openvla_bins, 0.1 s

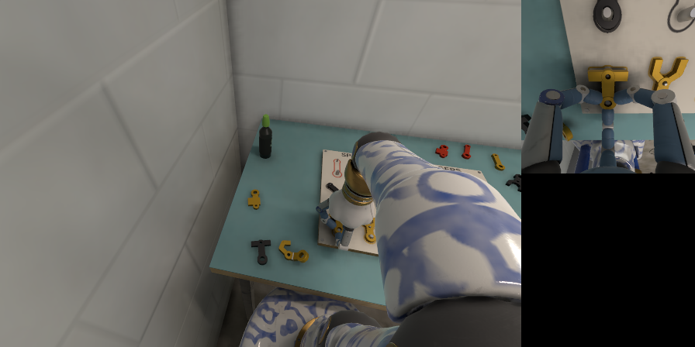R 185 139 561, 0 67 74, 74 50 -45, 17, tips 0 -17 131, 15 9 132, -14 8 131. Base. Camera 1509, 0 -67 -74

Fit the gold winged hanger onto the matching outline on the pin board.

128 128 128 128 128 128 5 128 128 128 128 128 128 128 128 128 128 128 128
